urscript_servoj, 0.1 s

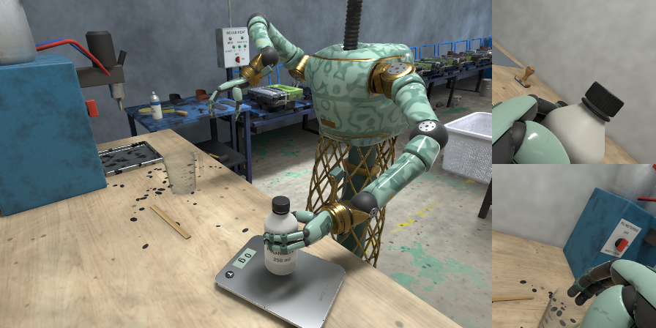R joints 135 14 54 105 -105 -70 134, 481 -65 246, 34 16 -93, 78 -60 18, 46, tips 12 10 104, 18 68 105, 4 69 105. L joints 60 52 89 61 -93 26 85, 588 281 121, 68 -73 -11, -73 -68 0, 42, tips 17 -13 103, 18 -67 104, 3 -67 105. Torso joints 782. Camera 870 637 473, -49 -76 -43, -83 56 -4
servoj([2.3577, 0.2385, 0.9466, 1.8406, -1.8243, -1.2146, 2.3362]) # right
rq_move(111) # right
set_thumb([0.012, 0.010, 0.104]) # right
set_index([0.018, 0.068, 0.105]) # right
set_middle([0.004, 0.069, 0.105]) # right
servoj([1.0479, 0.9031, 1.5562, 1.0607, -1.6293, 0.4465, 1.4776]) # left
rq_move(123) # left
set_thumb([0.017, -0.013, 0.103]) # left
set_index([0.018, -0.067, 0.104]) # left
set_middle([0.003, -0.067, 0.105]) # left
set_torso([0.782])

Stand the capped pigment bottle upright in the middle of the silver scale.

servoj([2.3590, 0.2407, 0.9460, 1.8443, -1.8252, -1.2148, 2.3381]) # right
rq_move(110) # right
set_thumb([0.012, 0.010, 0.105]) # right
set_middle([0.003, 0.068, 0.105]) # right
servoj([1.0563, 0.8411, 1.4905, 0.9155, -1.7356, 0.5019, 1.6437]) # left
rq_move(169) # left
set_thumb([0.020, -0.052, 0.090]) # left
set_index([0.017, -0.040, 0.098]) # left
set_middle([0.004, -0.053, 0.101]) # left
